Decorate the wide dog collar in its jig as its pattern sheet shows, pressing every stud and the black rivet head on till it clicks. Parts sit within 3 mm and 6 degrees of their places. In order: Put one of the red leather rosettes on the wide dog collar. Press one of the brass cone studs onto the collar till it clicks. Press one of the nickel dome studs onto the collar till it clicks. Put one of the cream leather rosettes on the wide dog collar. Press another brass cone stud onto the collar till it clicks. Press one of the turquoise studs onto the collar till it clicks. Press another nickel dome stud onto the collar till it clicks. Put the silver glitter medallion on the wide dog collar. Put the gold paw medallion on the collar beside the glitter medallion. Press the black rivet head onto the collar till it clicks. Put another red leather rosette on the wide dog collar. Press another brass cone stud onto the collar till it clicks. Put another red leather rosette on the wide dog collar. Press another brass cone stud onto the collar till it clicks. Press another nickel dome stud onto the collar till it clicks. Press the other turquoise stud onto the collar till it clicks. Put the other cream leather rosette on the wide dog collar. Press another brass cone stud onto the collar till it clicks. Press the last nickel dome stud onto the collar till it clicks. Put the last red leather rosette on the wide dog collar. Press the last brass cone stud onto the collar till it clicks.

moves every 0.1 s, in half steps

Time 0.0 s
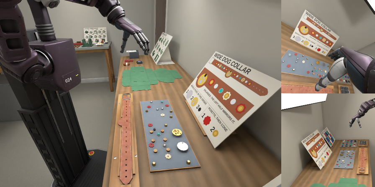C529 R496531390500600500596500471081t513490603i518589604m503590605r489590602l476588586e427480347

R500500502
Rm500499500
Ri498500500m500484499r500491501l500498501
Ri496500500m500463488r500464495l502480506
Ri496500500m501453468r502447473l505455497
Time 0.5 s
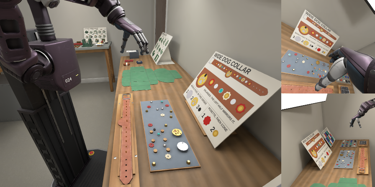C529 R496531390500600500596500471073t513490603i515589604m503561599r489564601l478575591e427480347

Ri497500500m502465463r502457456l506449473
Rm501485474l503469461
Rr501497482l501490471
Rm500499495l500500487
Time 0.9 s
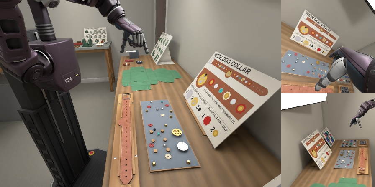C529 R496531390500600500596500471061t513489603i513589604m505537566r492533559l482532554e427480347

Rm500500496r500501496l501500495
R498500502500498500500
R497502492500494502500
R496506474501484506500
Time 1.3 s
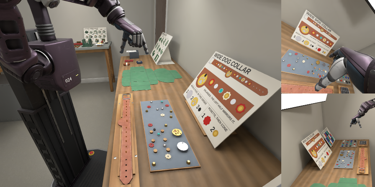C529 R496531388499600500597501474061t513489603i513589604m505537563r492534556l482533550e426481346

R494512454503474510500
R490520435503464510500
R487528419505458510500
R482536407504454506500
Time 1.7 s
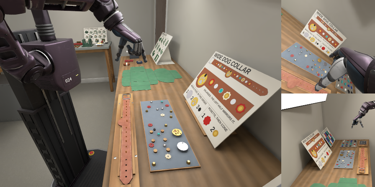C529 R494536374492600502600508500061t513489603i513589604m505537563r492534556l482533550e423491331

R477542400504454500500
R473548400502454496500
R470550404499460494500
R471548416499466490500
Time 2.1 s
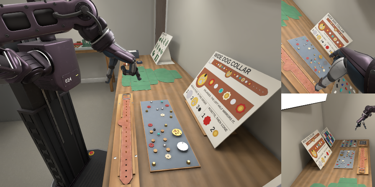C529 R488546353495600502595504530061t513489603i513589604m505537563r492534556l482533550e412509314

R472540430497472490500
R476532450497480492500
R486518473498490496500
R495508490498496498500
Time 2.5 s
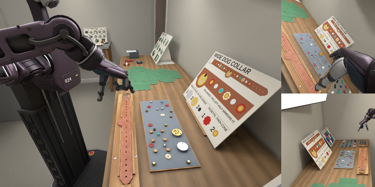C529 R484551343500600500591500542061t513489603i513589604m505537563r492534556l482533550e403519308

R500500500
hold
hold
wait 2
R499498506
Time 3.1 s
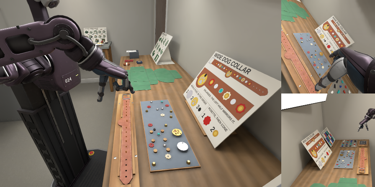C529 R484551343500600500591500542061t513489603i513589604m505537563r492534556l482533550e403519308

hold
hold
hold
R510518505500504500500t500508501i500492501
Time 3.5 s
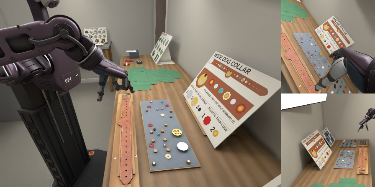C529 R484551344500600500591500542060t513490603i513588604m505537563r492534556l482533550e403519308

R521540508500508500500t500512497i500489497
R529558510500512500500t500512494i500486490
R531566511500514500500t500512488i500488487
R533570513500516500500t500511489i500490490
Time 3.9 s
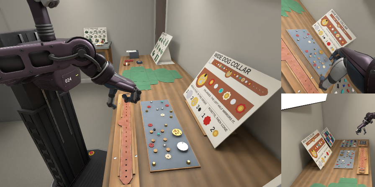C529 R489562345500600500594500535037t513505598i513571596m505537563r492534556l482533550e408521309

R533572513500516500500t501511493i501490496
R535574513500516500500t501510497i501490499
R537580513500516498500t501506499i501495500
R539580513500518498500i500496500
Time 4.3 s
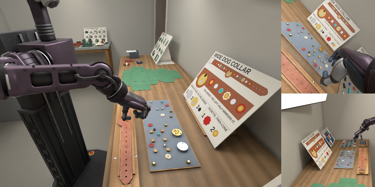C529 R498580347500600500597500523018t514517591i514560591m505537563r492534556l482533550e416524310

R539582513500518498500i500498500e552518516
R535582511500516500500
R531580511500514498500t500503500
R527576510500512498500t500503499i501496499m500500499r500500499
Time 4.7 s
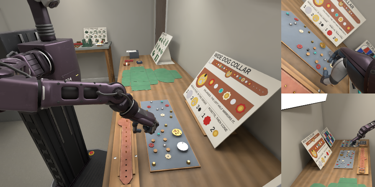C529 R505597349500600501599500512016t514519591i514558592m505537563r492534556l482533550e427529313

R525574510500512498500t500503500i500499500m501500500
R523566508498512500500t500503499i501497499m500500499l500500499
R519552508498510500500t500501500i500502500m500500501l500501500
R510528505l500501500
